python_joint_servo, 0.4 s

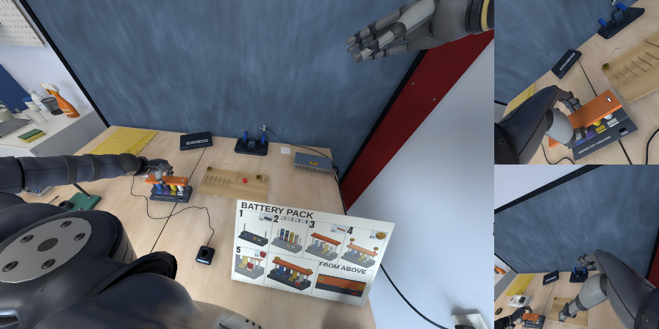R joints 83 12 -29 88 70 -85 68, 561 38 610, -16 80 -57, 98 20 0, 96, tips 15 -12 123, 21 106 124, 4 106 125, -13 107 122, -28 104 102. L joints 76 103 -112 105 46 -25 57, 372 580 106, 1 -1 -100, -92 -39 0, 34, tips 15 -20 124, 24 -69 126, 6 -69 125, -10 -42 56, -22 -42 51. Torso joints 713. Base. Head 29 46. Camera 121 39 686, 61 33 -72, 48 -88 0
right.servo_j([1.442, 0.216, -0.502, 1.531, 1.227, -1.492, 1.192])
right.gripper.move(0.096)
right.move_thumb(0.015, -0.012, 0.123)
right.move_index(0.021, 0.106, 0.124)
right.move_middle(0.004, 0.106, 0.125)
right.move_ring(-0.013, 0.107, 0.122)
right.move_little(-0.028, 0.104, 0.102)
left.servo_j([1.325, 1.796, -1.947, 1.831, 0.806, -0.444, 0.988])
left.gripper.move(0.034)
left.move_thumb(0.015, -0.020, 0.124)
left.move_index(0.024, -0.069, 0.126)
left.move_middle(0.006, -0.069, 0.125)
left.move_ring(-0.010, -0.042, 0.056)
left.move_little(-0.022, -0.042, 0.051)
torso.move(0.713)
base.move(0.000, 0.000, 0.000)
head.move(0.498, 0.798)

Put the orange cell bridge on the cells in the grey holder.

right.servo_j([1.442, 0.215, -0.503, 1.530, 1.227, -1.491, 1.191])
left.servo_j([1.326, 1.789, -1.961, 1.825, 0.786, -0.434, 1.007])
left.gripper.move(0.019)
left.move_thumb(0.015, -0.029, 0.123)
left.move_index(0.023, -0.064, 0.125)
left.move_middle(0.006, -0.065, 0.124)
left.move_ring(-0.010, -0.043, 0.056)
